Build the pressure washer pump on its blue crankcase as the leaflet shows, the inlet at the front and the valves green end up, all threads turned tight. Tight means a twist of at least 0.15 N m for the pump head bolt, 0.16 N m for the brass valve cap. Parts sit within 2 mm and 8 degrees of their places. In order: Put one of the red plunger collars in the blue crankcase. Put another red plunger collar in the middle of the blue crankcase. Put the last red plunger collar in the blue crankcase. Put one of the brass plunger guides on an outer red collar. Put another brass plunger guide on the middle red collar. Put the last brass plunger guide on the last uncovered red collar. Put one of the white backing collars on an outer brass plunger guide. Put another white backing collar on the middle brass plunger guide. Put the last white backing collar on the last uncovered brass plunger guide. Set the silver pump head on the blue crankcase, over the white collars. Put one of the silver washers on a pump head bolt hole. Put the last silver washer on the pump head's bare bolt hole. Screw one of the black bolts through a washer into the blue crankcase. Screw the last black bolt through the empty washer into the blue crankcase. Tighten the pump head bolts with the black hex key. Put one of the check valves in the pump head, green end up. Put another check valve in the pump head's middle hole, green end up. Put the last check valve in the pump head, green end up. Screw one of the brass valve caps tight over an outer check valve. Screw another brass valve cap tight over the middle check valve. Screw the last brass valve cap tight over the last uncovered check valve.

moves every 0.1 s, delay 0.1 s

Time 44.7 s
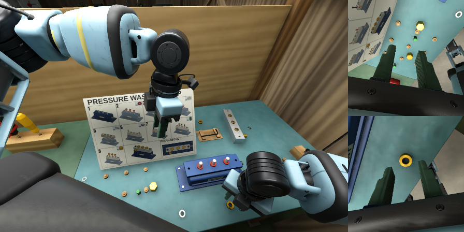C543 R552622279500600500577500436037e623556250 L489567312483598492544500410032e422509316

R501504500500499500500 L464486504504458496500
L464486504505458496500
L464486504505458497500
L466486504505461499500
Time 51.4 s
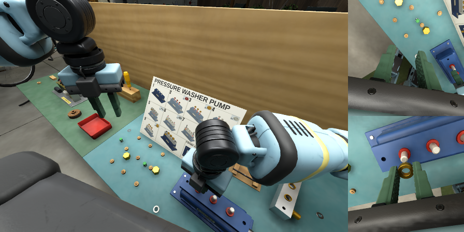C543 R522601284500600500577500436022e598547272 L459555315500600500600500510032e385513297

B503491515
B502495509
hold
hold
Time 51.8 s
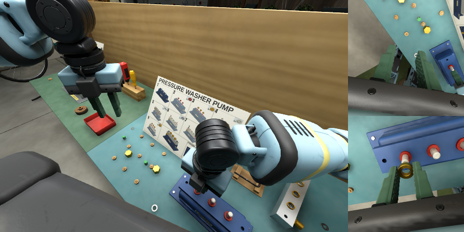C543 R522601284500600500577500436022e598547273 L459555315500600500600500510032e385513297

hold
hold
hold
R501504501
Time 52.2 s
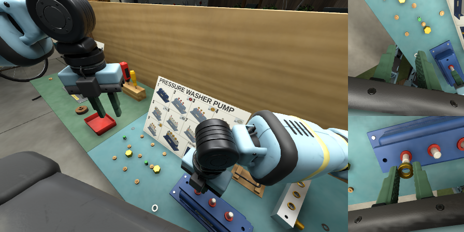C543 R522601284500600500577500436022e598547272 L459555315500600500600500510032e385513297

R502508501
R501509501
R500508500
R500509500
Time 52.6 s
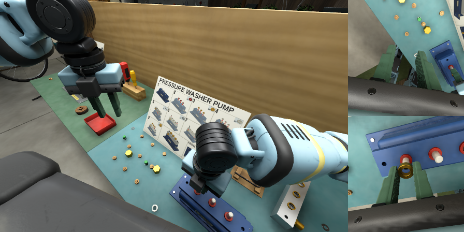C543 R522604285500600500577500436022e598548272 L459555315500600500600500510032e385513297

R500510500
R500512500
R500513500
R500511500
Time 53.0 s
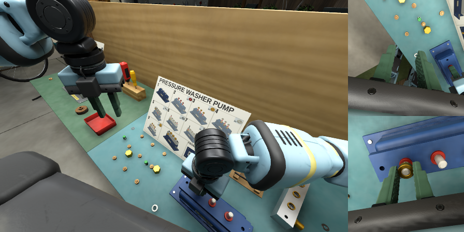C543 R522609284500600500577500436022e598551272 L459555315500600500600500510032e385513297

R500507500500500500512
hold
hold
hold
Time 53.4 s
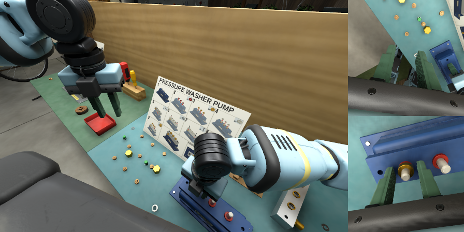C543 R522611284500600500577500436034e598553271 L459555315500600500600500510032e385513297

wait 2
R500492500
R501483500
R506478501
R513478503501500499504
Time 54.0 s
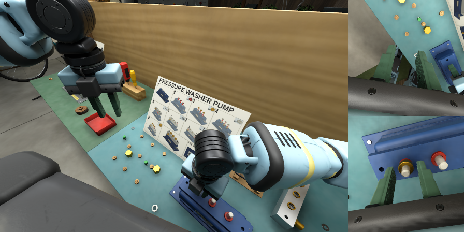C543 R522609284500600500577500436034e598551272 L459555315500600500600500510032e385513297

R530487508502500499500
R547498513503500498500e536491477
R557506515503500497500
R560509517503500497500
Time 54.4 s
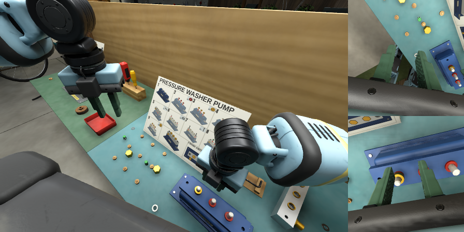C543 R535602288502600503577501436038e609546266 L459555315500600500600500510032e385513297

R560511518503500497500
R559511520
R557513525e522500474
R553514531500500500500
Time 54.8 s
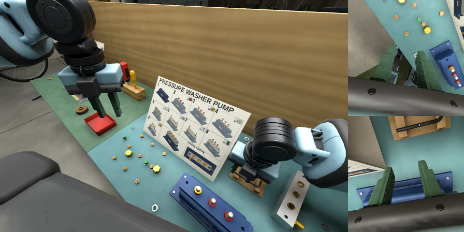C543 R558606295505600507577500437038e624547251 L459555315500600500600500510032e385513297

R546515538499500501500
R538517544498500502500
R530522543497500503500
R523526538496500503500e483511518
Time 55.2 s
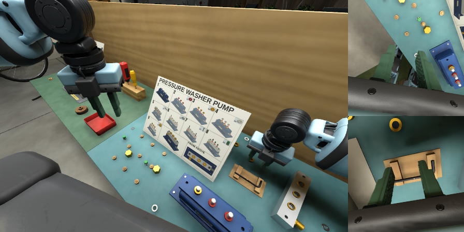C543 R583614312504600505577500437038e626549248 L459554315500600500600500510032e385513297

R513525524497500502500e486509515
R504519511499501501500
R499511502
R499502501501500500500
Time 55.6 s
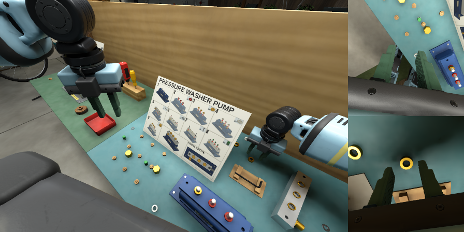C543 R590624322500600499577500436038e620553254 L459554315500600500600500510032e385513297

hold
hold
hold
R499506498
R499512496
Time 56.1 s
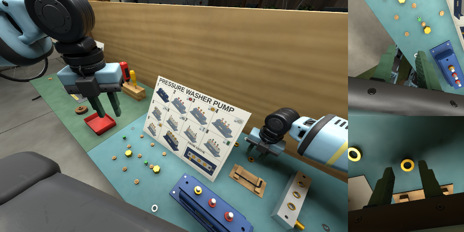C543 R590625323500600500577500436038e620554254 L459554315500600500600500510032e385513297

R500514497
R500512499
R500509501
R500506501
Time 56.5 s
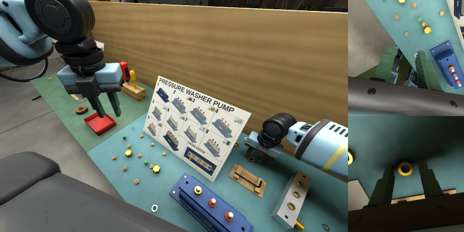C543 R589630322500600500577500436038e620557253 L459554315500600500600500510032e385513297

R499503500
hold
hold
R500500500499500500473
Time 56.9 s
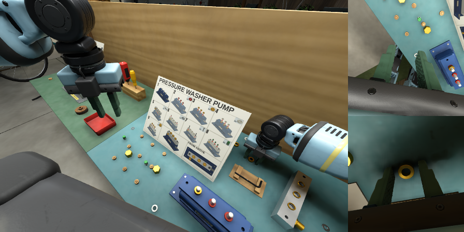C543 R589632322500600500577500436038e620558253 L459554315500600500600500510032e385513297

hold
hold
hold
hold
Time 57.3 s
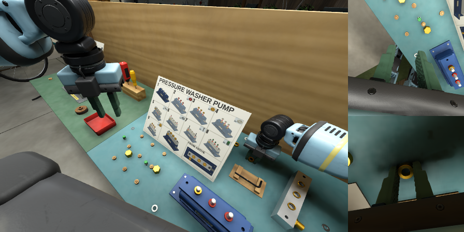C543 R589632322500600499577500436022e619558254 L459554315500600500600500510032e385513297

hold
R500491500
R499481498500500501500
R495466492497501503500
R489455483494503505500e508479495
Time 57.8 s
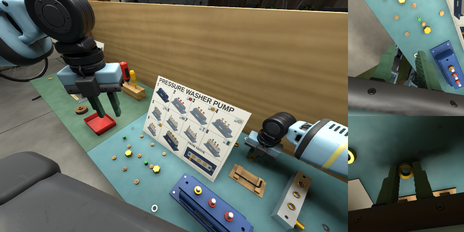C543 R589627322500600500577500436022e620556253 L459554315500600500600500510032e385513297

R479455470493503506500e511479491
R469464458493503506500e512486487
R462472454493503505500e510492488
R457475456495502504500e505493494
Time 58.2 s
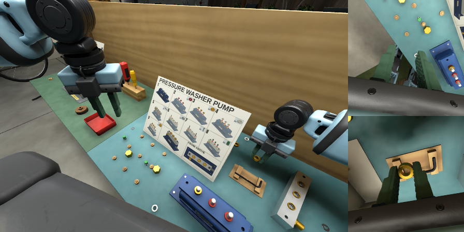C543 R582611312492599492574500433022e625548249 L459555315500600500600500510032e385513297

R453479459e500493501
R449480464500500500500
R446487466502498497500
R446494468504497495500
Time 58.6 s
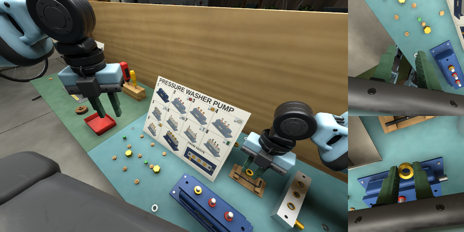C543 R560600292488599488573500431022e625545249 L459555315500600500600500510032e385513297

R449502471506497495500
R455507475507497495500
R467507482506497496500
R480505489504498497500
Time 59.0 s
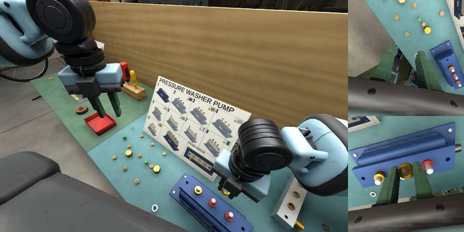C543 R538600279497600496576500435022e614544262 L459555315500600500600500510032e385513297

R491502495e490497507
Re497496502
R500500500
hold
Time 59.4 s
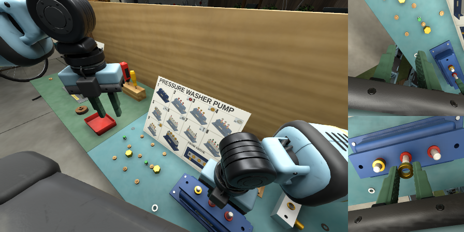C543 R532601276500600500577500436022e608543266 L459555315500600500600500510032e385513297

R500501500
R500504500
R500508500
R500509500
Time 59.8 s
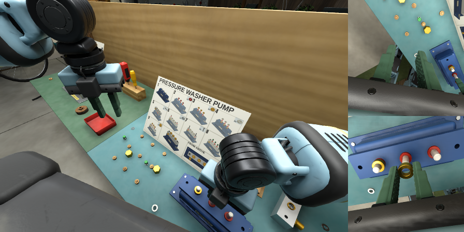C543 R532602276500600500577500436022e609544266 L459555315500600500600500510032e385513297

R499508500
R499508500
R500510500
R501512501
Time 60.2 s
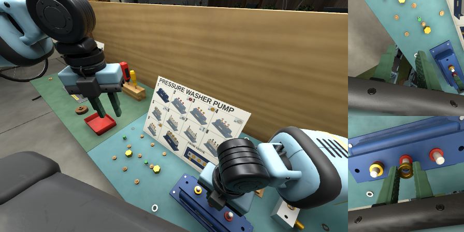C543 R532606276500600500577500436022e608546266 L459555315500600500600500510032e385513297

R500514500
R500511500
R500507500500500500512
hold
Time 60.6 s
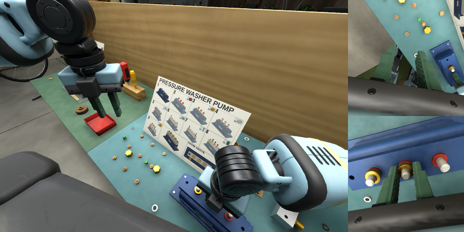C543 R532611276500600500577500436022e608550266 L459555315500600500600500510032e385513297

hold
hold
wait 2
R500492500
R501484500
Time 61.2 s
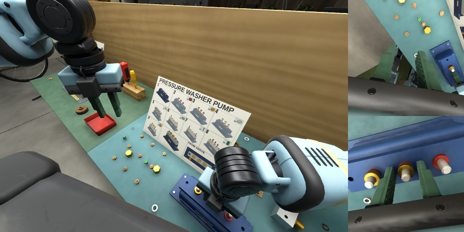C543 R532612276500600500577500436034e608550265 L459555315500600500600500510032e385513297

R504478502
R511479505500501500497
R527489513500503500500
R542500521500504500500e529495475
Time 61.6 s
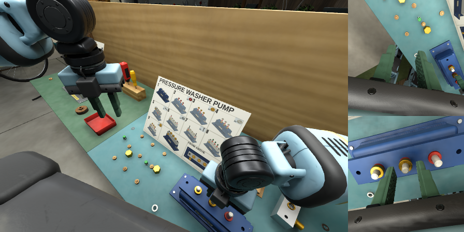C543 R534603277500600500577500436031e611545264 L459555315500600500600500510032e385513297

R551509526500505500500e531499470
R554513527500506500500e527503470
R555514527500507500500e523504472
R555515527500508500500e518505475
